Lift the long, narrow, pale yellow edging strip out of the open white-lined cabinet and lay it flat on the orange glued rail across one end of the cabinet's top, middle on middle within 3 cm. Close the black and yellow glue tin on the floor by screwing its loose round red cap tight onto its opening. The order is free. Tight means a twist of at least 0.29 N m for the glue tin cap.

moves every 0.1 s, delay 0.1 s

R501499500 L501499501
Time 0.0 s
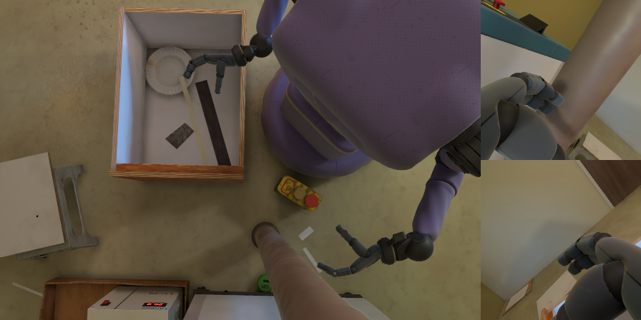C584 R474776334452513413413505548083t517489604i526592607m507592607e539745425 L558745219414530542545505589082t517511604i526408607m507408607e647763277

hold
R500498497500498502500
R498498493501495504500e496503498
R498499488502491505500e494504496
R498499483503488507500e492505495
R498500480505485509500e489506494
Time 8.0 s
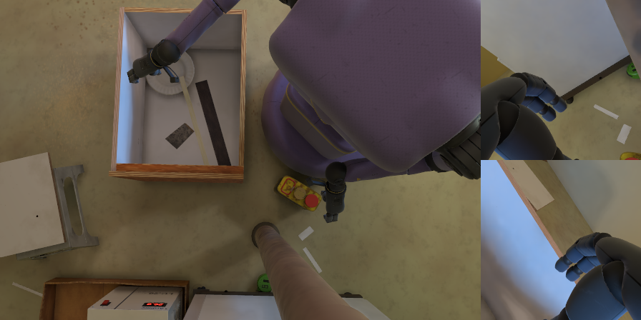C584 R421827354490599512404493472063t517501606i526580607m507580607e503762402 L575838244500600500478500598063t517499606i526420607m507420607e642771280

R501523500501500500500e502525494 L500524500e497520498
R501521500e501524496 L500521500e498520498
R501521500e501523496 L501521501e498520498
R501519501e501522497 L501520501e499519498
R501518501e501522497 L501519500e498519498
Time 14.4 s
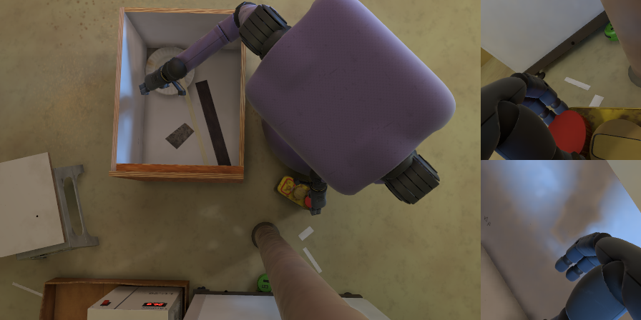C584 R420863353489599512404493473063t517501606i526580607m507580607e507800396 L573895247500600500478500597046t518491606i526429606m507429606e630807271

L500498500
L500495500
L499492501
L498489502500499500500
L494488505500497500500
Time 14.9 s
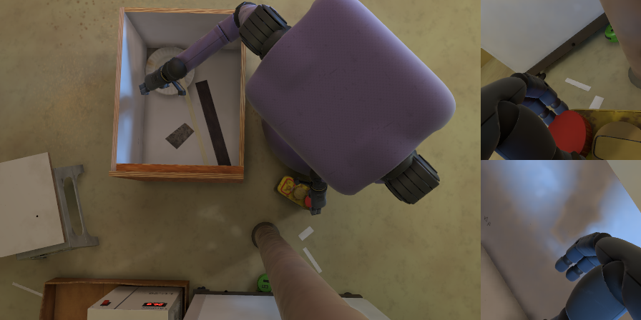C584 R420863353489599512404493473063t517501606i526580607m507580607e507800396 L573893247500600500477500597046t518491606i526429606m507429606e631807272

L489489508500494500500
L484492511500492500500
L481496513500490500500
L482500513500491500500e475505509
L485502511500493500500e478505502
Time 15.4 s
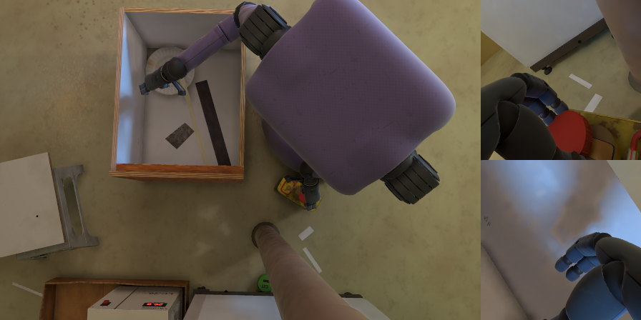C584 R420863353489599512404493473063t517501606i526580607m507580607e507800396 L565890253500600500463500593046t518491606i526429606m507429606e622808278

L490502507500495500500e485504498
L495502504500497500500e491503496
Le496501495
hold
hold
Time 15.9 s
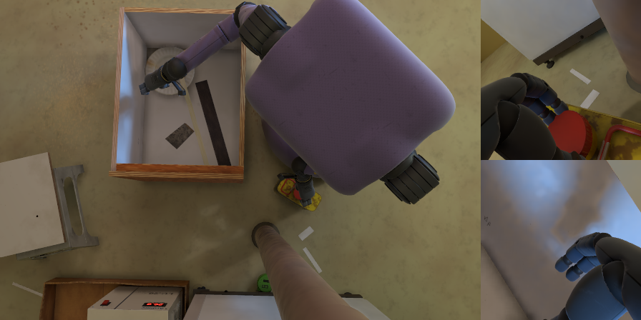C584 R420863353489599512404493473063t517501606i526580607m507580607e507800396 L562891255500600500459500591046t518491606i526429606m507429606e618810277

hold
Lt500462489i500527492
L500500500
L501502499500499501500
L501503499
L501503499
